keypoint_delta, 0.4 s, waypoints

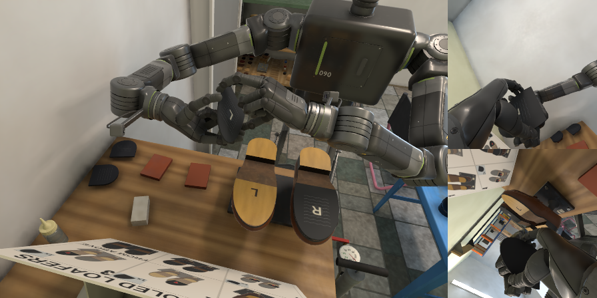R 18 312 410, 84 -50 -20, 48 87 -12, 82, tips 15 1 124, 23 99 126, 6 99 126, -10 43 56, -22 42 51. L 36 308 439, -84 50 22, 49 86 -13, 87, tips 15 4 125, 24 -97 125, 6 -97 125, -10 -40 62, -20 -39 56. Base. Camera 578, 3 70 71, 100 -4 0

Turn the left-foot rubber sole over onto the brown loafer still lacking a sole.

R501499500506512498493487502t501507501i500500500m500491500r500500500l500500500 L500500500493488501507514498t500489501i500506501m500506500r500500496l500500497 B500500500
